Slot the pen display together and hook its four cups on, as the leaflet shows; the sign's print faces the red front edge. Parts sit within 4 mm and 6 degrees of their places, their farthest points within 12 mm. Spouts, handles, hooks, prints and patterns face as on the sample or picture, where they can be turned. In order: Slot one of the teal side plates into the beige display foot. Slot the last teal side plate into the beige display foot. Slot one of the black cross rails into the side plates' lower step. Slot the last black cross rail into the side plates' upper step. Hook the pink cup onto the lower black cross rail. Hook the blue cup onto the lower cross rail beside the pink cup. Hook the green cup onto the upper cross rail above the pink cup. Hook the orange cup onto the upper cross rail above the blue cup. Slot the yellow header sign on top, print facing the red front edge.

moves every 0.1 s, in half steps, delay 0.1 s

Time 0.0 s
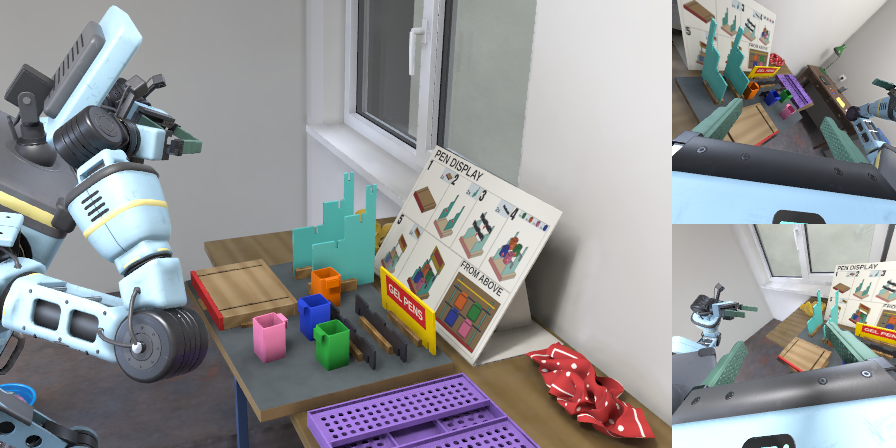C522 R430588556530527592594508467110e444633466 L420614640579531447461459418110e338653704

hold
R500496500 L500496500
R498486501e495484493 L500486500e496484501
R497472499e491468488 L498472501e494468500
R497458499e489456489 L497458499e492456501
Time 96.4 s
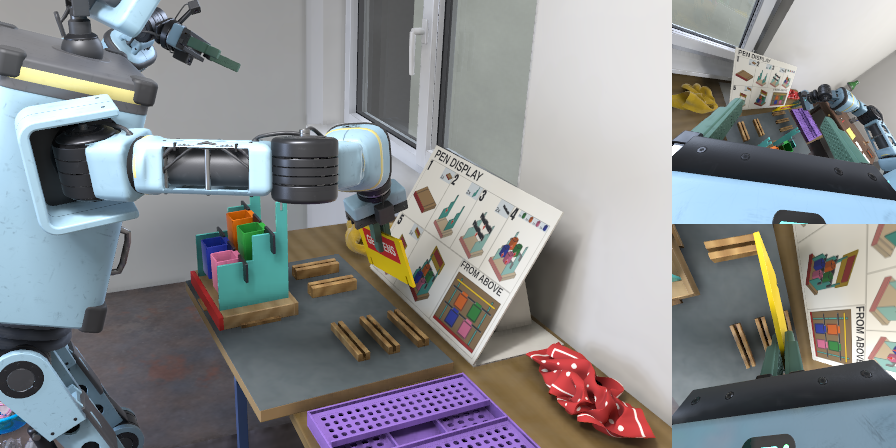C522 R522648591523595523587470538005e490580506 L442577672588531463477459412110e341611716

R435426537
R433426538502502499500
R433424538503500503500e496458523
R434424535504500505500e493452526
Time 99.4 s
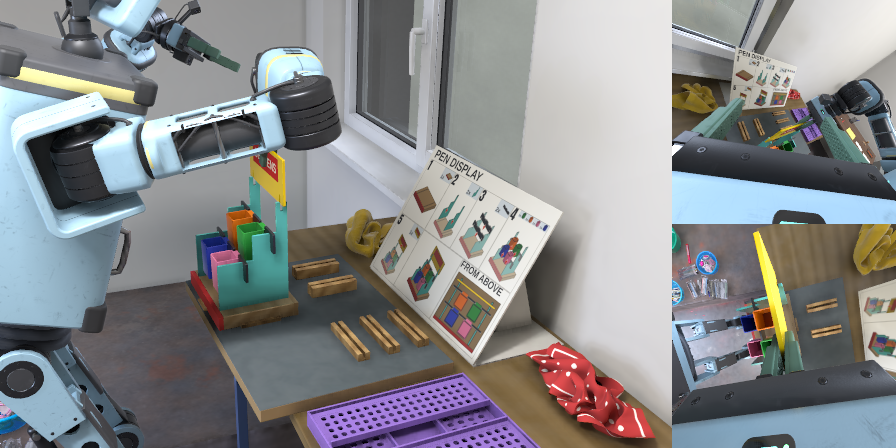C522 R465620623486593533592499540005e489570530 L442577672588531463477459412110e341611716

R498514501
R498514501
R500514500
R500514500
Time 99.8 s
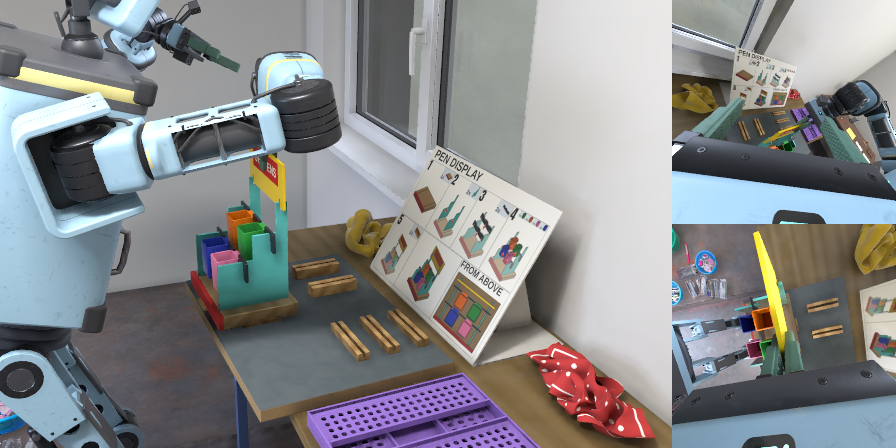C522 R465622623486594533592499540005e490571530 L442577672588531463477459412110e341611716

R500514500
R500514500
R500514500
R498514501
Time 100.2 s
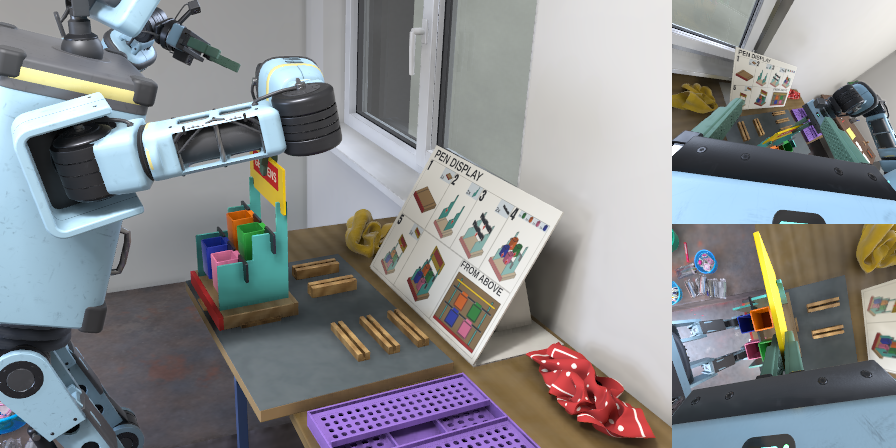C522 R465625623486594533592499540005e490573530 L442577672588531463477459412110e341611716

R500514500
R500514500
R500514500
R498514501
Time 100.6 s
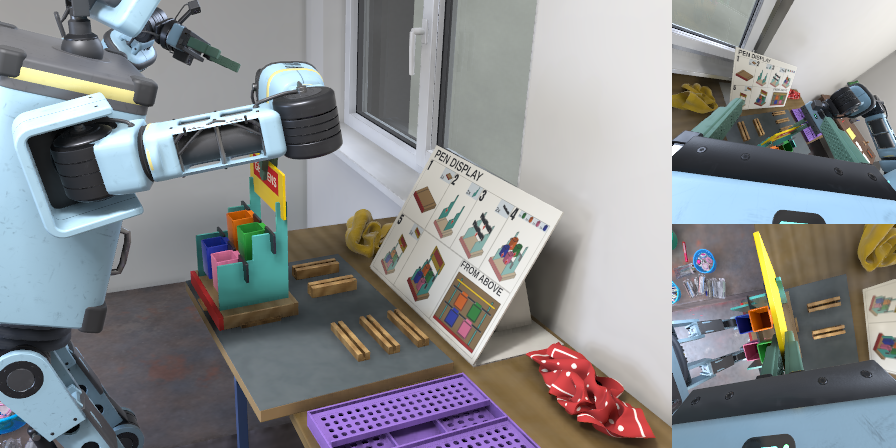C522 R465627623486594533592499540005e490574530 L442577672588531463477459412110e341611716

R498514501
R498514501
R500518500
hold
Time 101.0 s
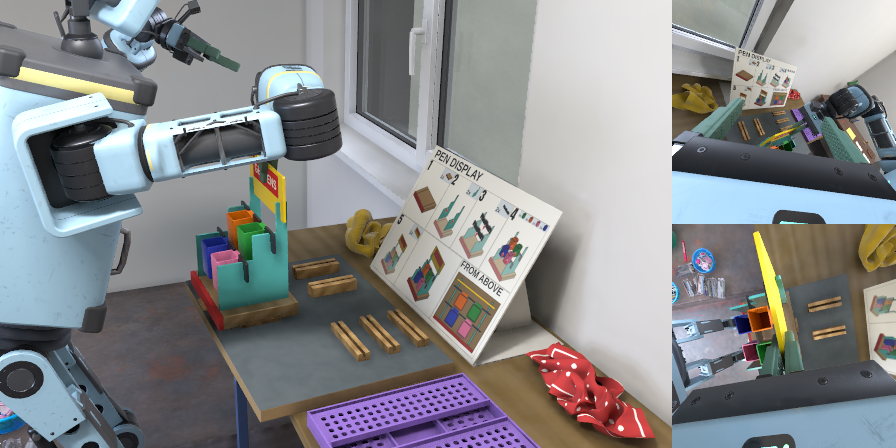C522 R465628623487593533592499540005e490575530 L441577672588531463477459412110e341611716

hold
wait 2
R500510500
R500502500
hold
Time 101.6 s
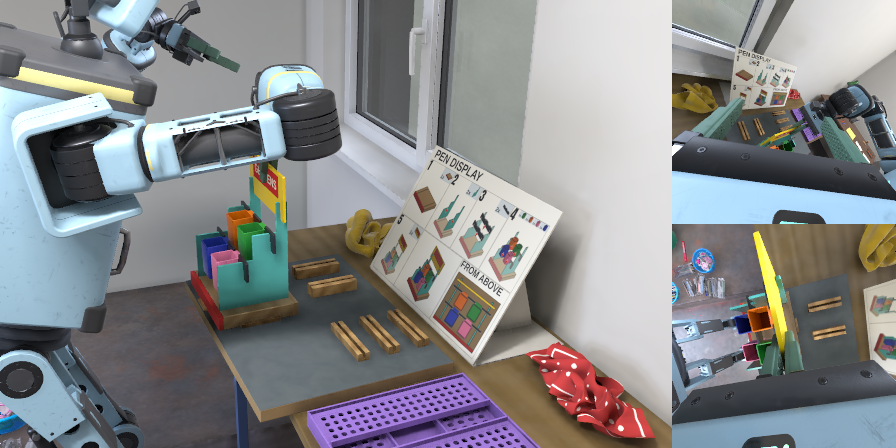C522 R465628623486593533592499540005e490575530 L441577672587531463477459412110e341611716

R500502500500500500520
hold
hold
hold
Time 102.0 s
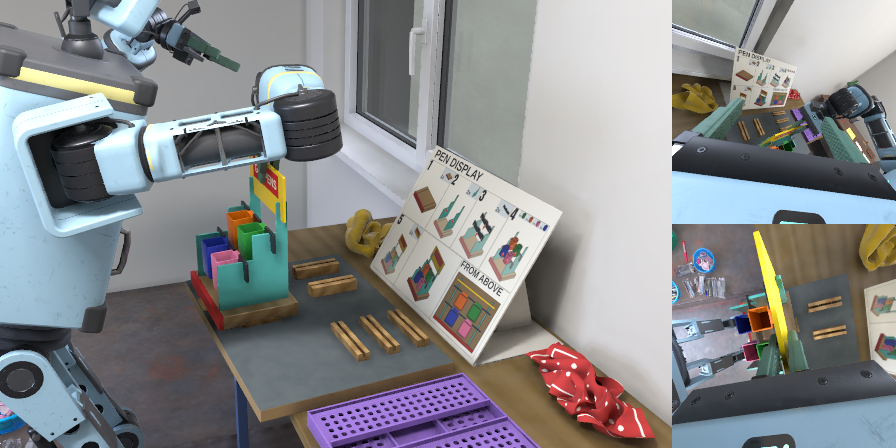C522 R465628623486593533592499540025e490575530 L442577672588531463477459412110e341611716

R500496500
R500476500
R500454500
R501442497e493464494
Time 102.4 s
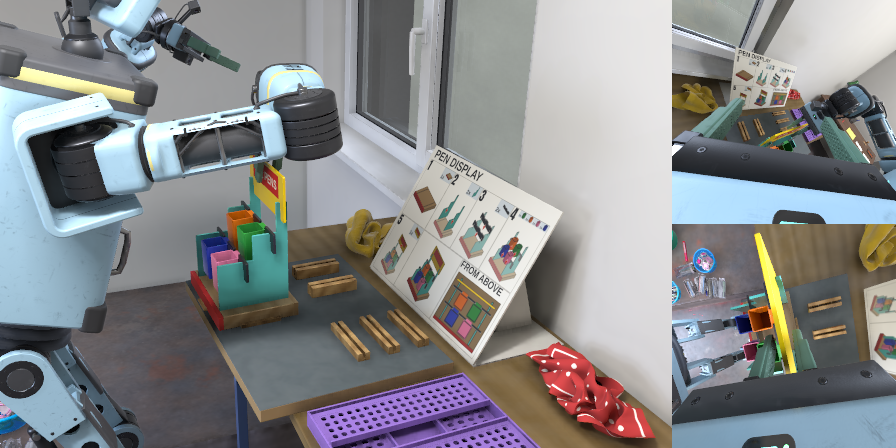C522 R465625623486593533592499540025e490572530 L442577672588531463477459412110e341611716

R505442492499500498500
R519450476496502491500
R534462455495506481535
R551474432493508471500
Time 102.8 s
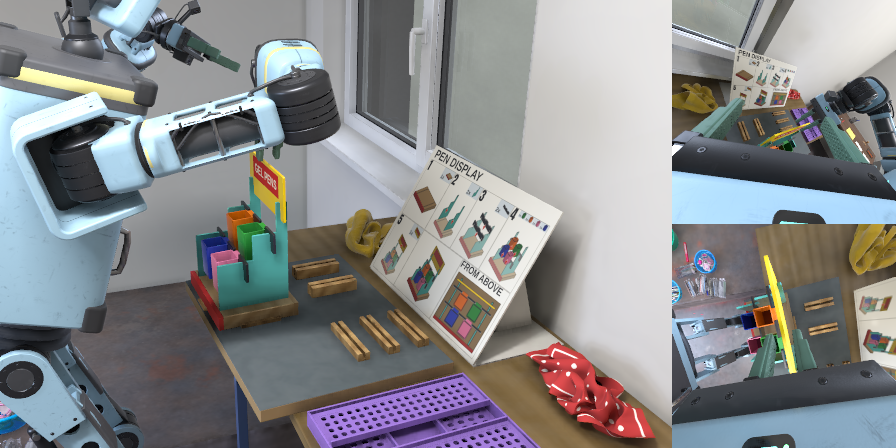C522 R468613619491594532592495539025e488565525 L442577672588531463477459412110e341611716

R563484417490508463500
R567494411489506464500
R566500409488504468500e487486426
R564504408490502478500e485496420
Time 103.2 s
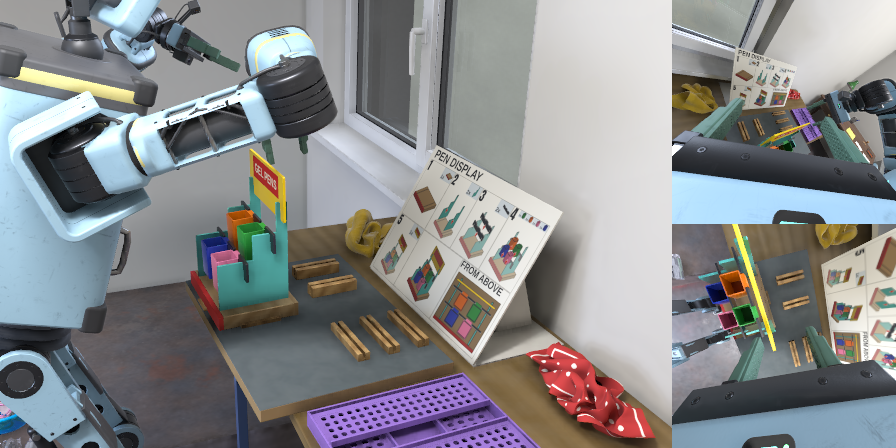C522 R481610601517595525590474535060e486560510 L441577672588531463477459412110e341611716

R562508408491502486500
R562514410491500493500
R561518411492500495500
R559520412492500495500
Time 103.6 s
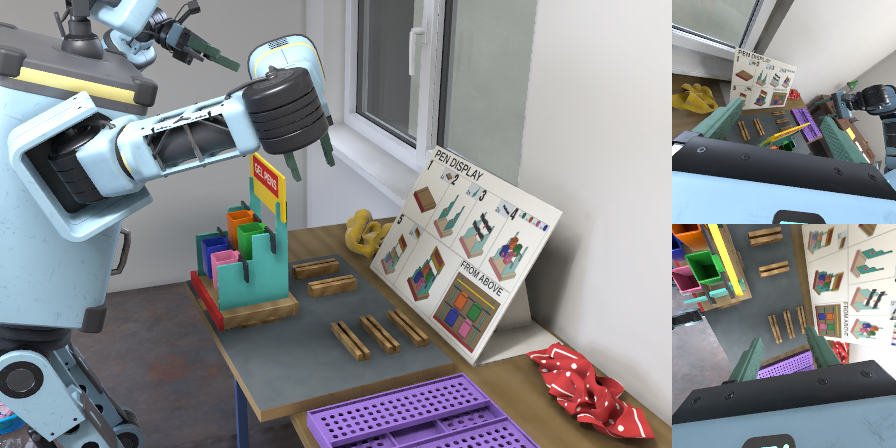C522 R495613581527595519587468537060e483564492 L442577672588531463477459412110e341611716

R559524412490500497500e476526430
R559532414491500499500e474526437
R557536419490500497500e477526449
R551544425492500495500
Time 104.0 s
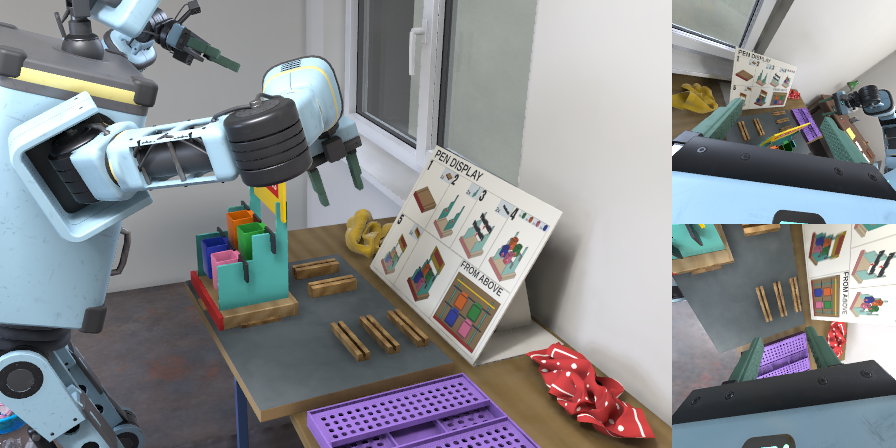C522 R507618562529595513587469539060e477571479 L441577672588531463477459412110e341611716

R543548437493502494500
R529546457496502495500
R516534479499500496500
R507522491
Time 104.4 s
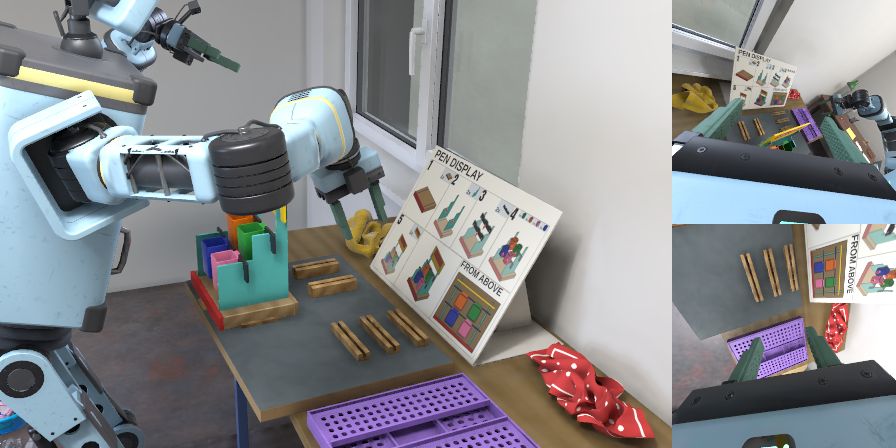C522 R515628551532594509586467540060e474576472 L442577672588531463477459412110e341611716

R502512499499500498500
R500506500
hold
R500500500
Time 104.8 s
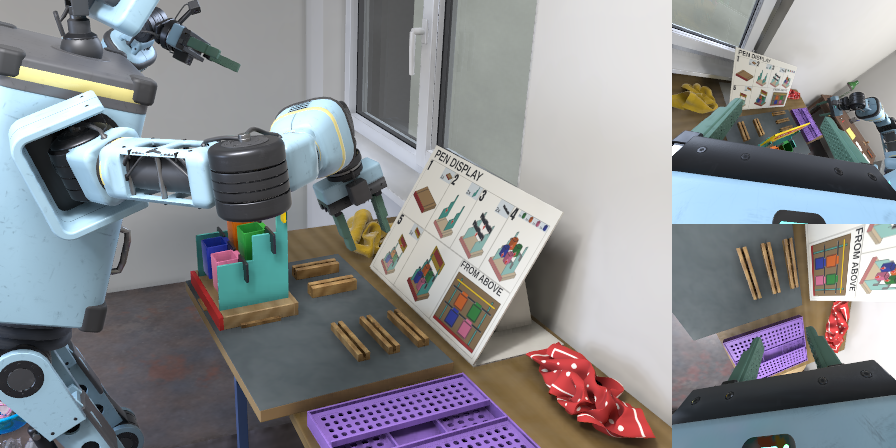C522 R516631550533594509585466540060e474577472 L442577672588531463477459412110e341611716

hold
hold
hold
hold
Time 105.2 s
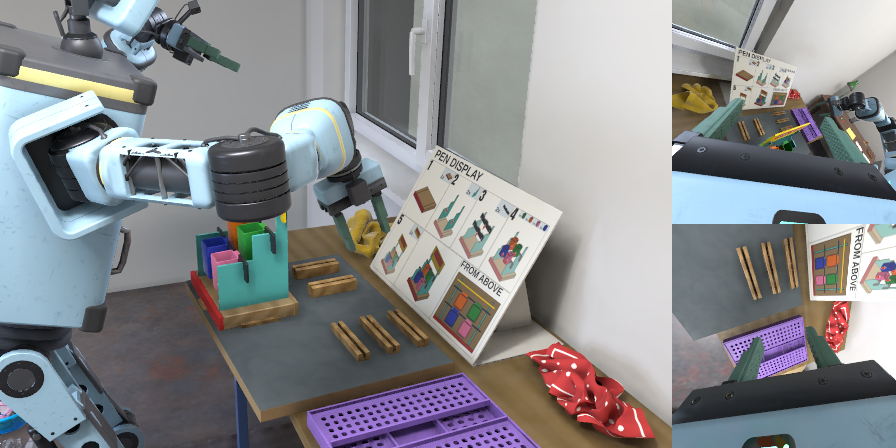C522 R516630550533594509585466540060e474577472 L442577672588531463477459412110e341611716

hold
hold
hold
hold
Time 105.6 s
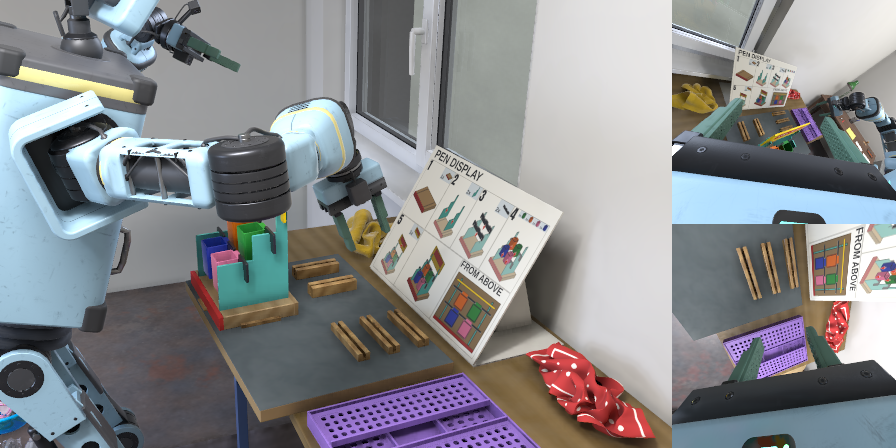C522 R516630550533594509585466540060e474577472 L442577672588531463477459412110e341611716

done
